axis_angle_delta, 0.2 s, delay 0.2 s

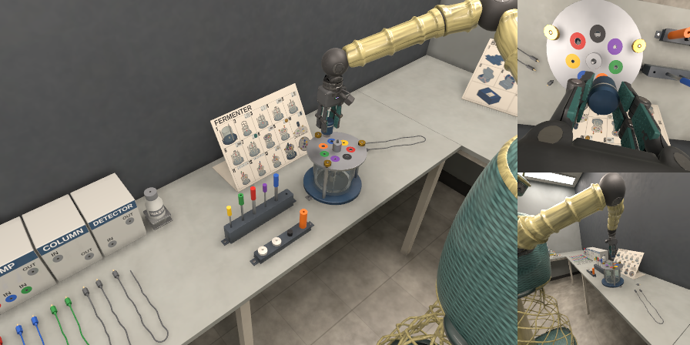R 747 -76 292, 1 0 -100, 14 99 1, 40. Base. Camera -34 775 1112, 60 -42 -68, -59 -80 -3

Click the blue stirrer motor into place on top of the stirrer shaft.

position: -1.3 -2.8 1.2; rotation: -0.58 0.81 -0.02 0.5; gripper: 3.0
base: 0.0 0.0 0.0
